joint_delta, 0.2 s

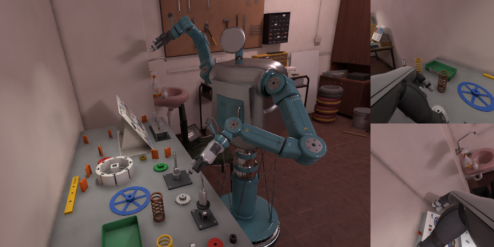R joints 47 132 14 127 -83 93 -13, 330 -432 566, 93 -9 -36, -24 -90 -38, 96, tips 15 -12 123, 21 106 124, 4 106 125. L joints 33 49 -39 129 12 -75 115, 525 205 138, 48 -52 -71, -73 -68 1, 37, tips 15 -10 124, 16 -81 125, 6 -44 74. Torso joints 299. Base. Camera 919 826 624, -48 -79 -38, -84 55 -7

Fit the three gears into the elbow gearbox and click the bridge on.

R500499499503498499502500 L459453470470376453573495t500496500i500504500m500500500 T501 B500500500
